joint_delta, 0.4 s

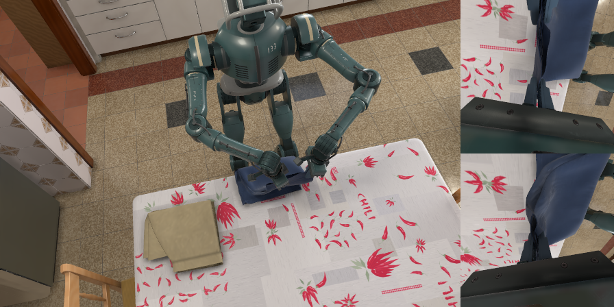R joints 80 11 -79 63 88 -87 -55, 545 -8 155, -7 20 -98, -96 -28 1, 7. L joints 86 30 -91 80 97 -78 -46, 533 106 152, -2 -22 -98, -100 8 0, 5. Torso joints 396. Base. Camera 1138 -166 1404, -52 -1 -85, 17 98 -11

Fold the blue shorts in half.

R488482496456490514472499 L483487498467491511480495 B500500500
